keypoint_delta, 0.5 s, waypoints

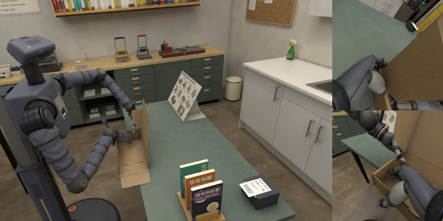R -352 826 1155, -36 84 40, 79 4 61, 77, tips 15 1 124, 21 93 125, 4 94 125, -12 94 122, -28 94 107. L -228 793 1189, -16 39 -91, -94 -35 1, 49, tips 15 -16 124, 22 -78 125, 4 -81 125, -12 -82 122, -28 -80 109. Base. Camera 1664, -3 47 88, 100 6 0

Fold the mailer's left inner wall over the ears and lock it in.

R501501502494498495497498505t498501500i504502500m500500500r500500500l500500500 L485504494523531503521501505t500500500i499500500m500502500r500501500l500502500 B500500500
